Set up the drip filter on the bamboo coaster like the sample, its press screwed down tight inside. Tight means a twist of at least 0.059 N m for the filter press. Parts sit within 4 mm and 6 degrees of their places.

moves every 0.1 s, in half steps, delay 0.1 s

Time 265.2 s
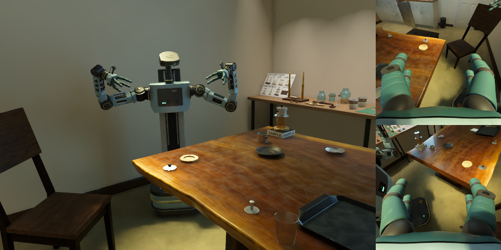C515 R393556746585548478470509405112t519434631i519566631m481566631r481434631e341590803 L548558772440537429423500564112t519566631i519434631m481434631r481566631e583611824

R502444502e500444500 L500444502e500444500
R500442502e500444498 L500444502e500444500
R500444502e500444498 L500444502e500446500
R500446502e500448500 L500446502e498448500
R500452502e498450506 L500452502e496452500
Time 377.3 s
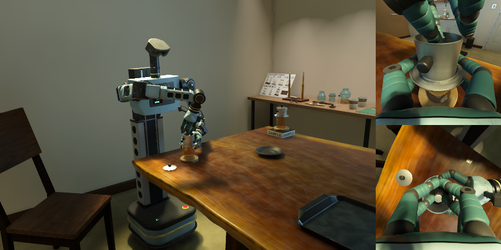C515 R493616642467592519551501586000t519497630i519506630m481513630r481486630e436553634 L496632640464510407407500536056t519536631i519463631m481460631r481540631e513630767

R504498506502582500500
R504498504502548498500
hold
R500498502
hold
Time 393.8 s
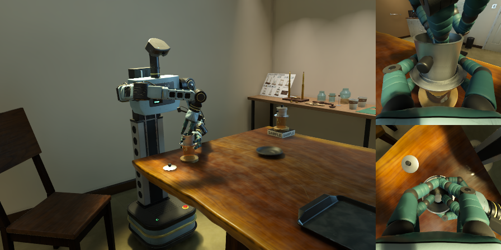C515 R493616641462592504513500599000t519496630i519506630m481513631r481486631e438555635 L496632640464510407407500536056t519536631i519463631m481460631r481540631e513630767

R505500510502636500500
R505500508502616500500 Lt500492499i501519496m501521497r501479497
R504500506502584500500 Li501519496m501521497r501479497
Li501518497m501521497r501479497
R500500502502522500500 Lt500491500i501519497m501522497r501478497
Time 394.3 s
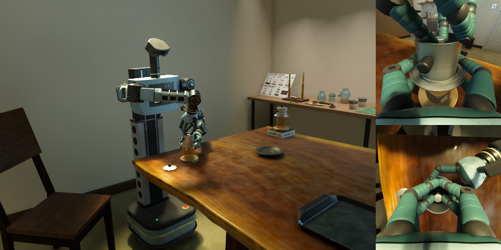C515 R494616644479592532585501553000t519496630i519506630m481513631r481486631e430556630 L496632640464510407407500536056t519536631i519463631m481460631r481540631e513630767

hold
Lt500490499i501519497m501522497r501477497
Lt500489498i501520496m501524496r501476496
Rt500516490m500470482r500530483 Lt500488498i501521496m501525496r501475496
Rt500510494i500482489m500477488r500523489 Li501521496m501524496r501475496
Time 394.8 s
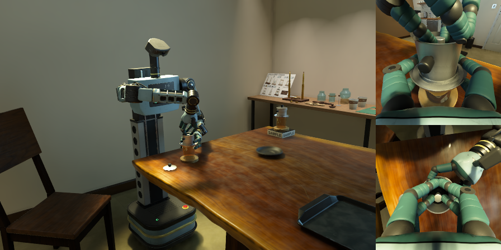C515 R495616644482592534589500545000t519496630i519506630m481513631r481486631e428557630 L496632640464510407407500536056t519536631i519464631m481460631r481540631e513630767

Rt500496499i500499497m500493496r500508496 Lt500489499i501520496m501524496r501476496
Rt500487502i500511501m500504500r500497500 Lt500490499i501520496m501523497r501477496
Rt500487502i500513502m500505500r500496500 Li501519497m501522497r501478497
Rm500505500r500496500 Li501519497m501522497r501478497
Rm500505500r500496501 Lt500491499i501518497m501522497r501478497
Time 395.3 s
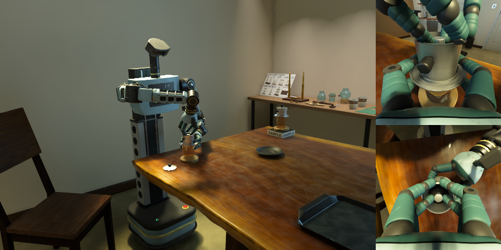C515 R495616644482592534589500545011t519485631i519512630m481516631r481484630e428557630 L496632640464510407407500536056t519536631i519464631m481460631r481540631e513630768

Rr500495501 Li501518497m501522497r501478497
R500498502i500501500m500505501 Li501518497m501522497r501478497
R500490502r500494502 Li501518497m501522497r501478497
R498482502500496500500m500505502 Li501518497m501522497r501478497
R496480502500476500500m500505502 Li501518497m501522497r501478497
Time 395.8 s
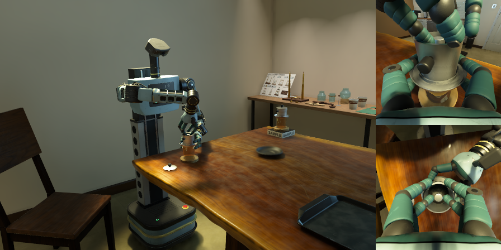C515 R495615644482592535589500545021t519481631i519518631m481518630r481482631e428556630 L496632640464510407407500536056t519536631i519464631m481460631r481540631e513630768

R494484500500450500500m500503501r500496501 Li501518497m501522497r501478497
R494492498500414500500m500499500r500501500 Li501519497m501522497r501478497
R492496493500384500500m500497499r500503499 Li501519497m501522497r501478497
R493498491500364500500 Li501519497m501522497r501478497
R493498489500356502500e538474527 Li501518497m501522497r501478497
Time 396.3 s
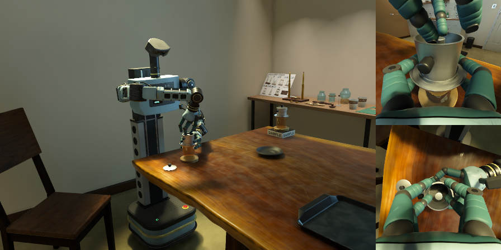C515 R493613642469592523557499582021t519481631i519518631m481520631r481480632e433555632 L496632640464510407407500536056t519536631i519464631m481460631r481540631e513630768

R495498488498352502500e530462524 Lt500490499i501519497m501522497r501478497
R499498488498352502500 Li501519497m501522497r501478497
R503498488498352500500 Li501519497m501522497r501478497
R505498488498354502500 Li501519497m501522497r501478497
R507498490500354502500 Li501519497m501522497r501478497
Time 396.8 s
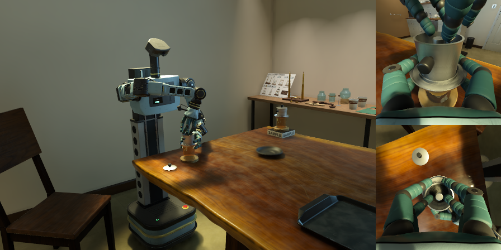C515 R493613639465592484459500591021t519481631i519518631m481519631r481481631e438550636 L496632640464510407407500536056t519536631i519464631m481460631r481540631e513630768

R509498493500354502500 Li501518497m501522497r501478497
R510498495500352500500 Li501518497m501522497r501478497
R512498497500352500500 Li501518497m501522497r501478497
R512498501500352500500 Li501518497m501522497r501478497
R512498503500354500500 Li501518497m501522497r501478497
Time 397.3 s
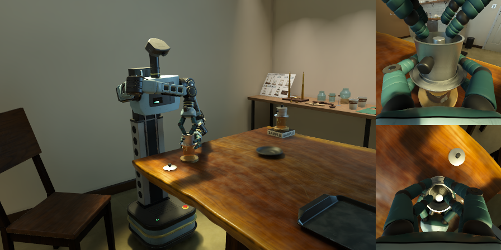C515 R496613637495592462401500511021t519481631i519518631m481519631r481481631e430546632 L496632640464510407407500536056t519536631i519464631m481460631r481540631e514630768

R512498507500354500500 Li501518497m501522497r501478497
R509498509500354498500 Li501518497m501522497r501478497
R507498512500354498500 Li501518497m501522497r501478497
R507498512500354498500 Li501518497m501522497r501478497
R505498514500354498500 Li501518497m501522497r501478497
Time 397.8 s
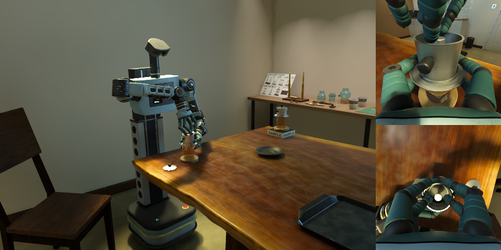C515 R499613638530592477440500420021t519481631i519518631m481519631r481481631e413548627 L496632640464510407407500536056t519536631i519464631m481460631r481540631e514630768

R503500514500354498500 Li501518497m501522497r501478497
R499500514502354498500 Li501518497m501522497r501478497
R497498512502352498500 Li501518497m501522497r501478497
R495498514502352498500 Li501518497m501522497r501478497
R493498514502356498500e542530499 Li501518497m501522497r501478497
